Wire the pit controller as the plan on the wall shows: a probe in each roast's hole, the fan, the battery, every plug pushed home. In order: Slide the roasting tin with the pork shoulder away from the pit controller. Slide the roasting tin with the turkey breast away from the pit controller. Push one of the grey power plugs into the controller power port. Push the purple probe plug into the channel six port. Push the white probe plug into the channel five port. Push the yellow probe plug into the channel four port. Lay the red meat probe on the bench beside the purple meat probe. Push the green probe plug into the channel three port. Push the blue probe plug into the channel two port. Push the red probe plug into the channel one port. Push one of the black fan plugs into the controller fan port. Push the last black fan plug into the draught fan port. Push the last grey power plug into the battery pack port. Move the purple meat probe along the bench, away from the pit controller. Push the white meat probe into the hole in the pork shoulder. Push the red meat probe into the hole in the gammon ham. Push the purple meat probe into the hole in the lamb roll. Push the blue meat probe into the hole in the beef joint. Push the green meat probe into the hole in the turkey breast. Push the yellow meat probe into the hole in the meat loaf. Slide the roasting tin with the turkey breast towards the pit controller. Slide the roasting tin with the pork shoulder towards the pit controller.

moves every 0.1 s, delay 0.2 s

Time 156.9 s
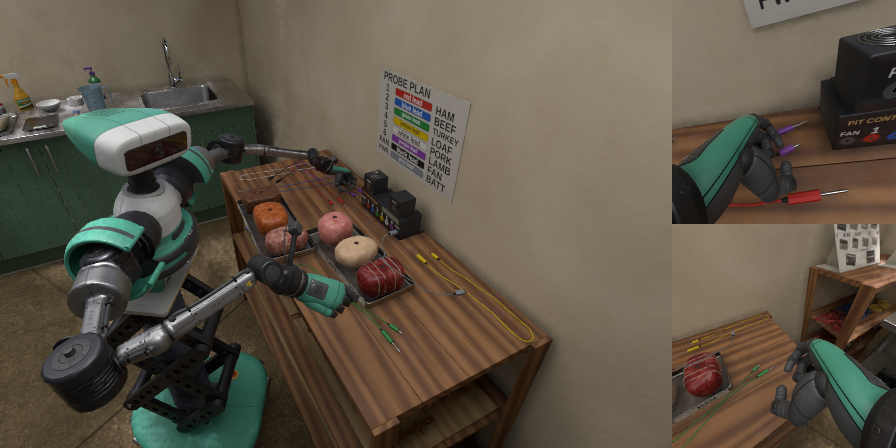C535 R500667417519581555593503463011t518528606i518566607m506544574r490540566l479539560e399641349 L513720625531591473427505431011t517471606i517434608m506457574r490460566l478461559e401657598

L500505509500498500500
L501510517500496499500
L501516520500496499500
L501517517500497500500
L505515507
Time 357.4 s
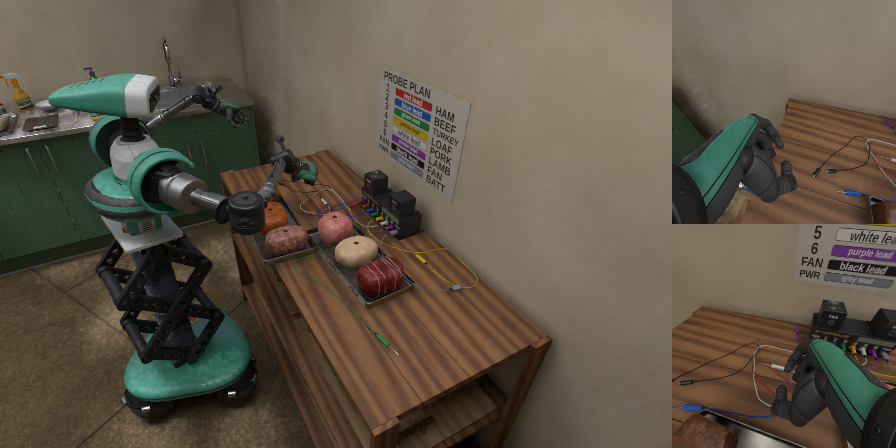C535 R466688598477584549592502540011t517528606i517566608m506544574r490540566l479539560e440649481 L395666676551581471454497411011t518471606i517434608m506456574r490460566l478460559e282667663

B515542566
B515543567
B514539562
L501497495501501500500 B512531551
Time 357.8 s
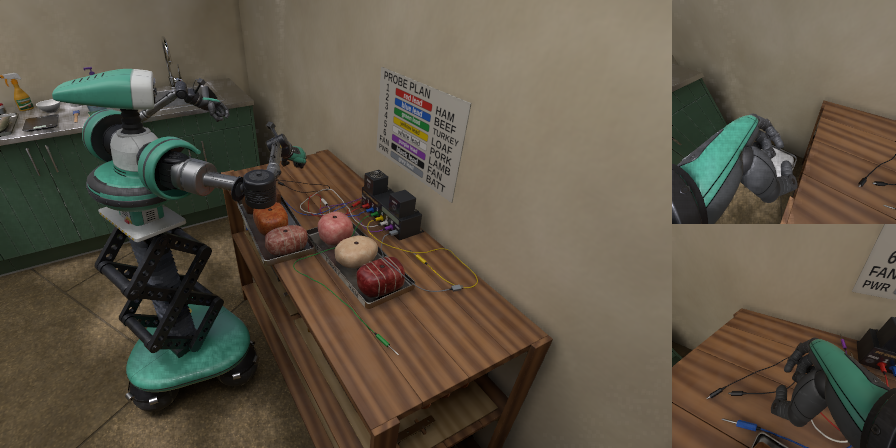C535 R447688639469585543583502556011t517528606i517566608m506544574r490540566l479539560e443649517 L363667704555581479470496405011t518471606i517434608m506456574r490460566l478460559e256667669

B508521535
hold
hold
hold
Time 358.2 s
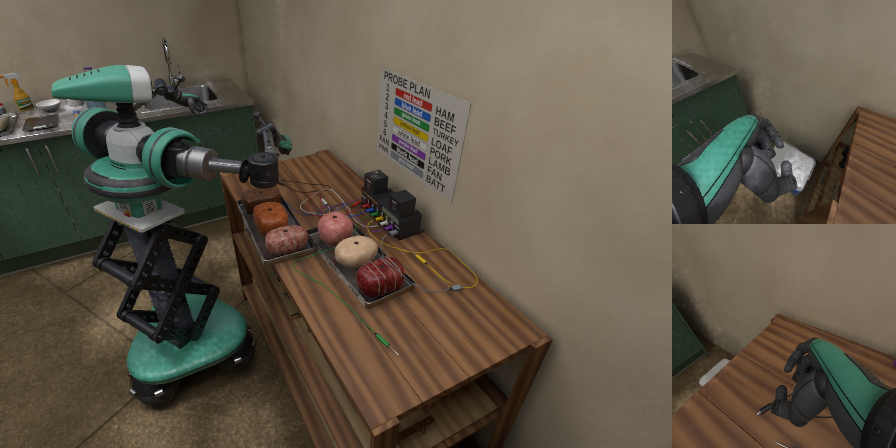C535 R432688660465585539577502564011t517528606i517566608m506544574r490540566l479539560e442649539 L342667715557580485479496402011t518471606i517434608m506456574r490460566l478460559e240667670

hold
hold
hold
hold
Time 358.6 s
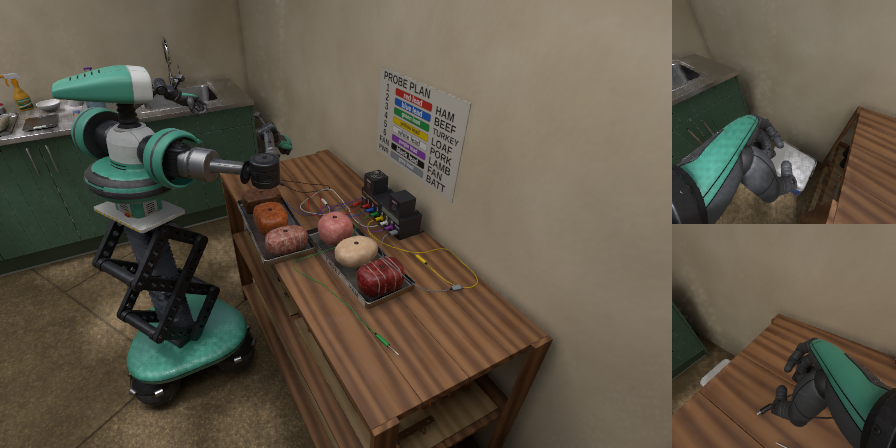C535 R434688659465585540577502564011t517528606i517566608m506544574r490540566l479539560e442649538 L343666714557581485479497402011t518471606i517434608m506456574r490460566l478460559e240667669

hold
hold
R499512494498499498500
R498526489496498495500
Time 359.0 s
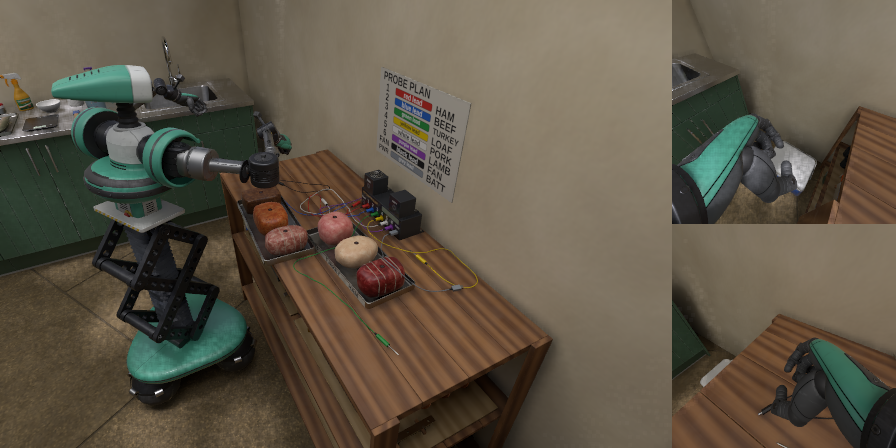C535 R433688659465585540577502564011t517528606i517566608m506544574r490540566l479539560e442649538 L343666714557581485479497402011t518471606i517434608m506456574r490460566l478460559e240667670

R497540483494497493500
R497547481494496493500
R498549484495497495500
R499545488
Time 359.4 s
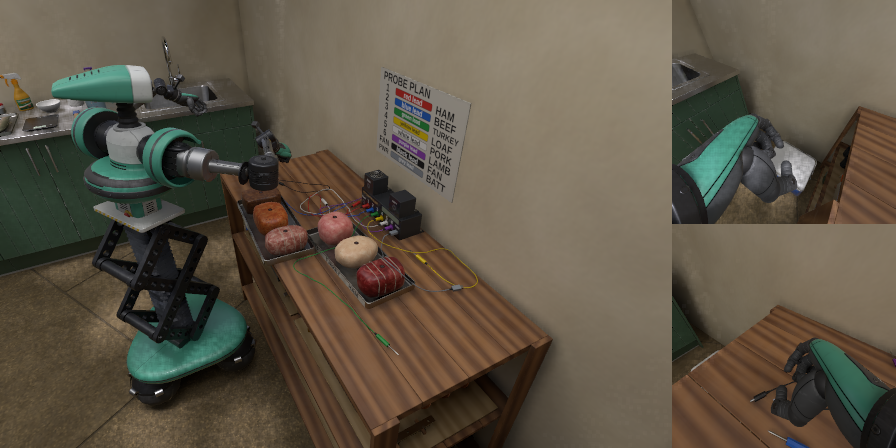C535 R433703653470590532574500567011t517528606i517566608m506544574r490540566l479539560e442651536 L343666714557581485479497402011t518471606i517434608m506456574r490460566l478460559e240667670

R499536494
R499528497500500499500
R500515499
hold
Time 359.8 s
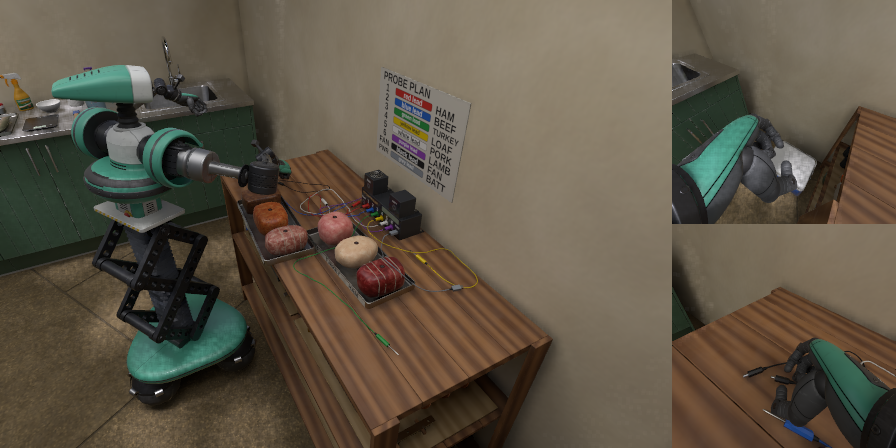C535 R432718650472591530574500568011t517528606i517566608m506544574r490540566l479539560e441655536 L343666714557581485479497402011t518471606i517434608m506456574r490460566l478460559e240667670

hold
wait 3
R499499501
hold
hold
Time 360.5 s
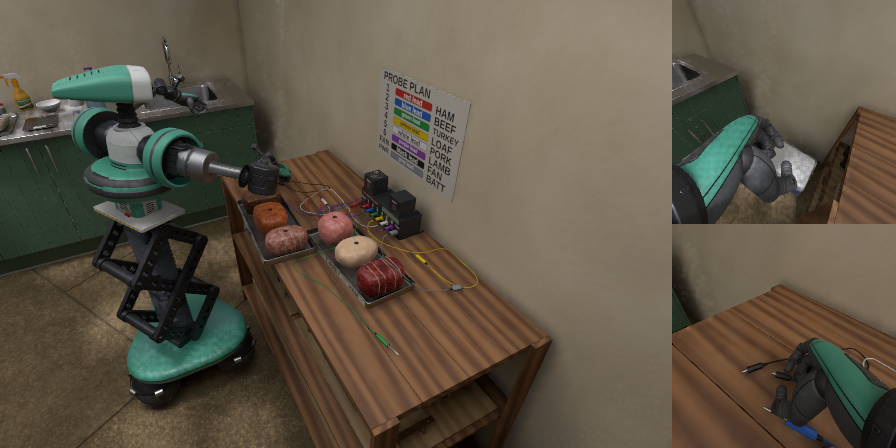C535 R433720650473591530574500568011t517528606i517566608m506544574r490540566l479539560e441655536 L343666714557581485479497402011t518471606i517434608m506456574r490460566l478460559e240667670

hold
R504505502500497500500
R508510503500493500500
R511514504500491500500
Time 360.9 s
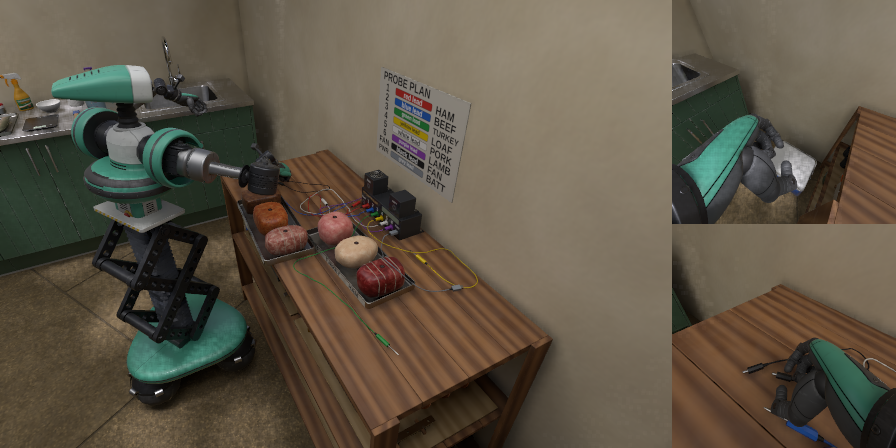C535 R432719650473591530573500568011t517528606i517566608m506544574r490540566l479539560e441655536 L343666714557581485479497402011t518471606i517434608m506456574r490460566l478460559e240667670

R510514504500491500500
R507513504
R504510502500498500500
R502509500
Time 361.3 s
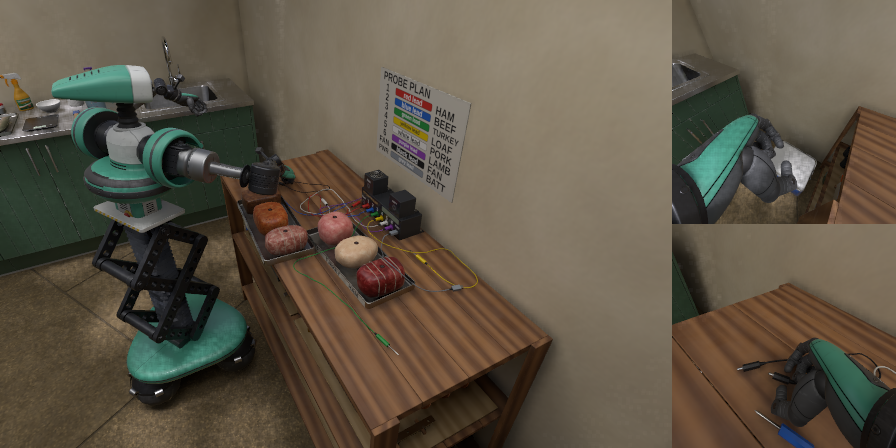C535 R436725651469591526565500576011t517528606i517566608m506544574r490540566l479539560e441657538 L343666714557581485479497402011t518471606i517434608m506456574r490460566l478460559e240667670

R501508500e501499503
R500506500
hold
hold
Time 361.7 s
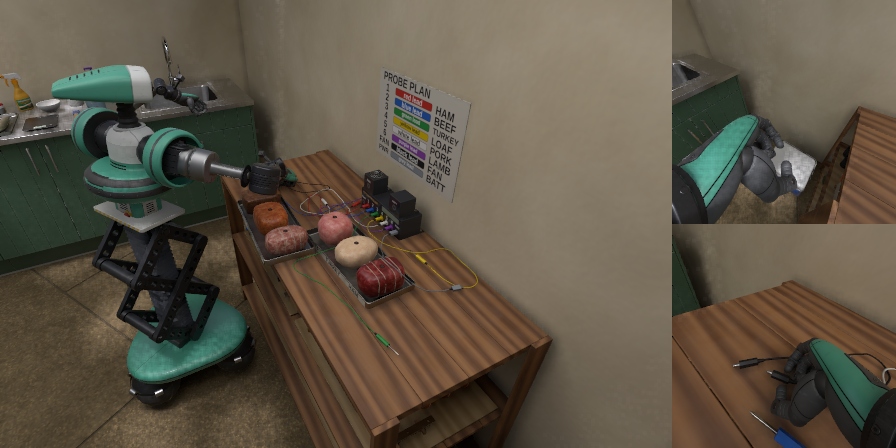C535 R437728652469591527564500577011t518528606i517565607m506544574r490540566l479539560e442657539 L343666714557581485479497402011t518471606i517434608m506456574r490460566l478460559e240668670

hold
Rt500504501i501496501
hold
Ri500496501
Rt499503500i500495500
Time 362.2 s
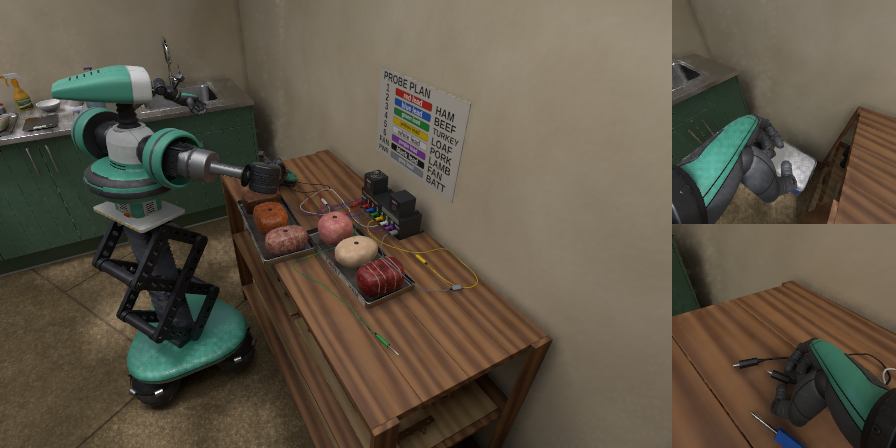C535 R437728652469591527564500577008t518530606i518563608m506544574r490540566l479539560e442657539 L343666714557581485479497402011t518471606i517434608m506456574r490460566l478460559e240668670

Ri500495500
Rt499502500i500495500
Rt499503501i500496501
Rt500503499i501496498l500500499
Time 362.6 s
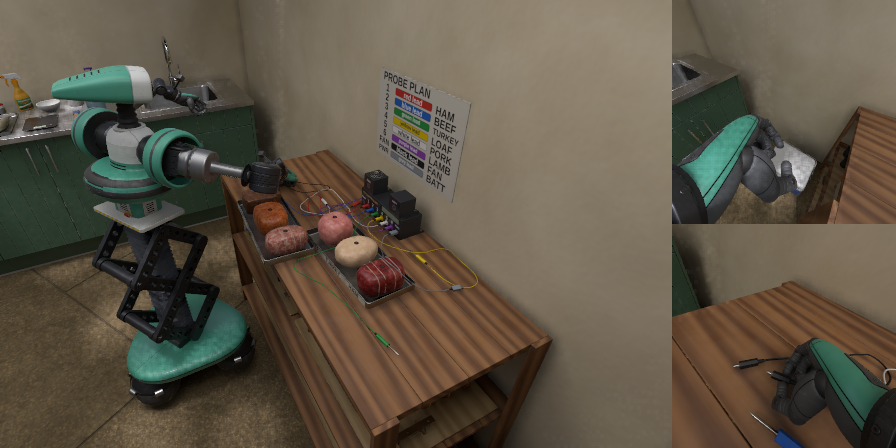C535 R437728652469591527564499577003t518533606i518559607m506544574r490540566l479539560e442657539 L343666714557581485479497402011t518471606i517434608m506456574r490460566l478460559e240668670

Rt501513493i503488492m500500497r500500497l500500498
Rt502521487i504481486l501500497
R501501500t502522487i503480486m500500497r500500497
R501496500t502523486i501479485m500500497r500500497l501501497
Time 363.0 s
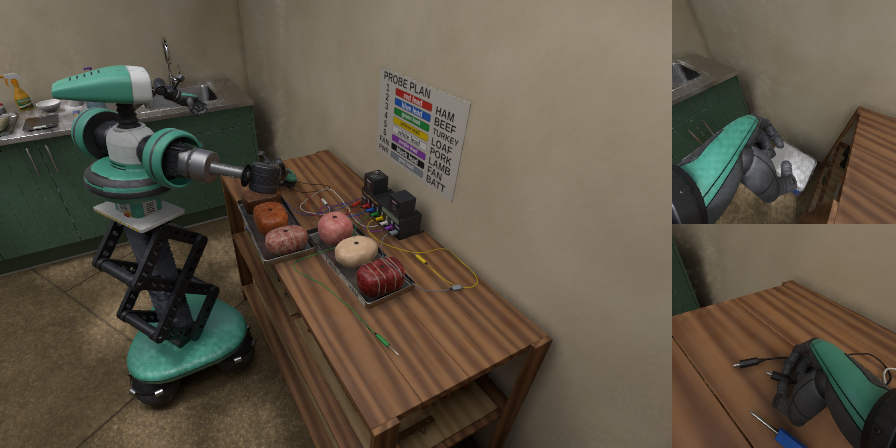C535 R437728652469591527564500577001t519535605i522557607m506544572r490540564l479539558e442657539 L343666714557581485479497402011t518471606i517434608m506456574r490460566l478460559e240668670

R501488500m500500497r500500497
R500480500t503521487i504480487m500500497r500500497l500500498
R500476500t503517490i503483490m500500497r500500497l500500498
R500477500499500500500t502513493i502487493m500500497l500500498
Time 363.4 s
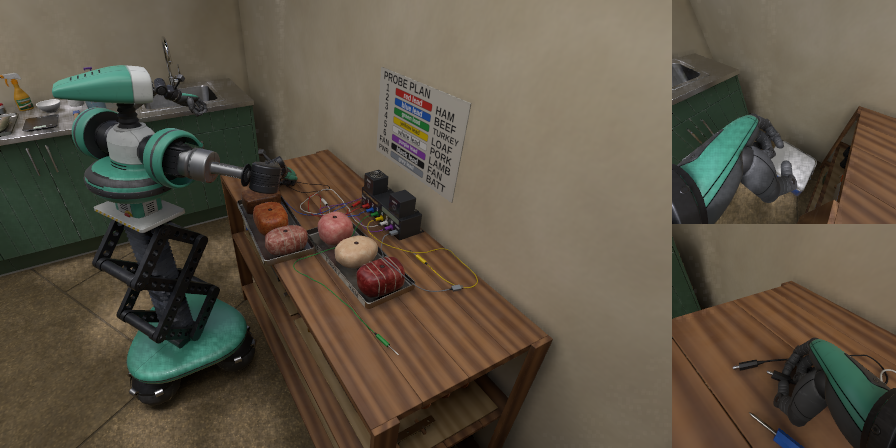C535 R437724652469591526564500576000t518536605i519557607m506544568r490540561l479540555e442655538 L344666714557581485479497402011t518471606i517434608m506456574r490460566l478460559e240668670

R499483500t502510495i502490495m500500497r500501497l500501498
Rm500500497l500501498
Ri501490494m500500497
hold
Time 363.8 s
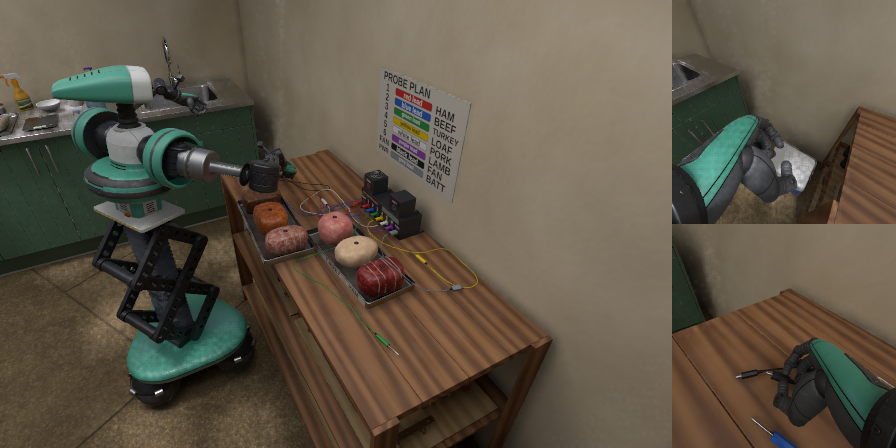C535 R437717652469592525564501576000t518535606i520557608m506544565r490540558l478540552e442654537 L343666714557581485479497402011t518471606i517434608m506456574r490460566l478460559e240668670

Rm500501499r500501499l500501499
hold
hold
Rr500502499
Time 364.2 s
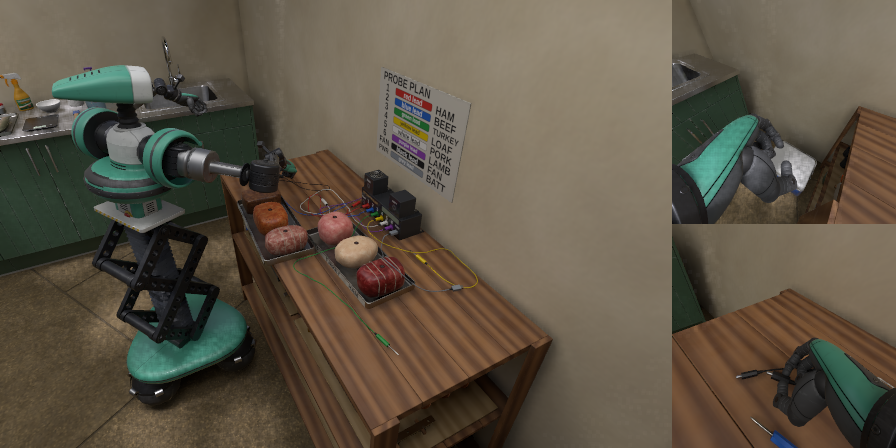C535 R437717652469592525564501576001t518535606i519556607m506545563r490542556l478542551e442654537 L343666714557581485479497402011t518471606i517434608m506456574r490460566l478460559e240668670

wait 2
R505494495500505499500
R510487491500510498500
R514479486500515497500
R516476484500518497500t501512493i502489493
R519475482499520497500
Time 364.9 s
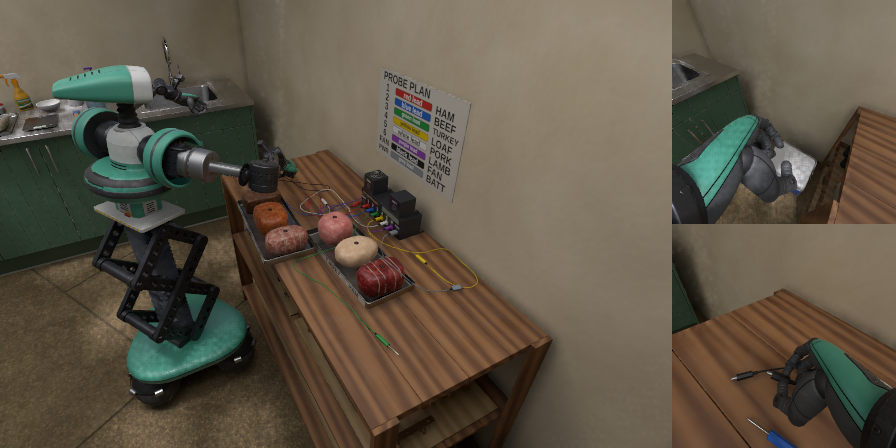C535 R440714650473592528571500570001t518535606i519556607m506545563r490543556l478542551e441652534 L343666714557581485479497402011t518471606i517434608m506456574r490460566l478460559e240668670

R520476482499520496500t502515492i503487492
R521476482499520496500t502517490i503485490
R520477482499520496500t503519488i504483488
R521479481499520496500t503521486i504481486
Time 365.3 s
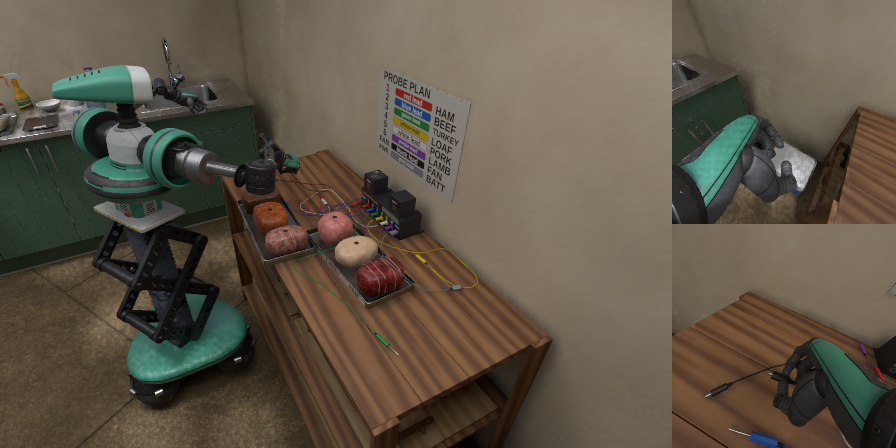C535 R448704643486593533587496548001t518535606i519556607m506545563r490543556l478542551e440650529 L343666714557581485479497402011t518471606i517434608m506456574r490460566l478460559e240668670

R522481480499520496500t504523484i505479484
R523482479499520496500i505479485
R524484479499520496500t503523485
R525487479499520496500
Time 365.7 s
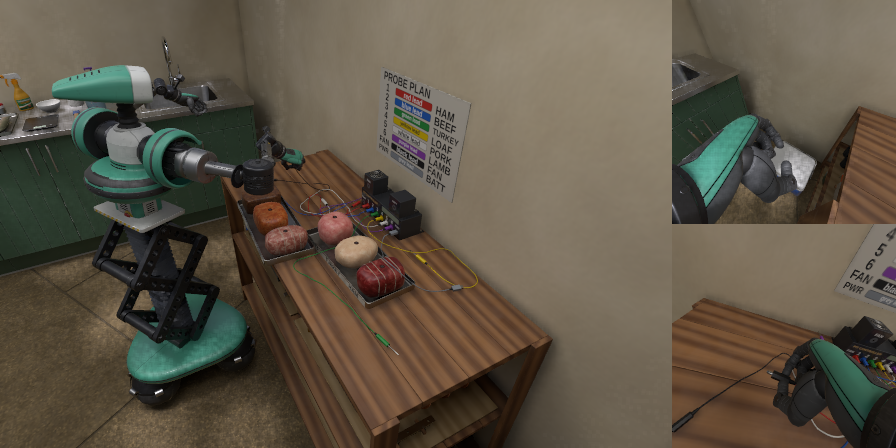C535 R457696635501594535597491522000t519536605i519556607m506545563r490543556l478542551e439648526 L343666714557581485479497402011t518471606i517434608m506456574r490460566l478460559e240668670

R526491478499520497500
R526494478499520496500
R526497477499520496500
R527500478499520496500
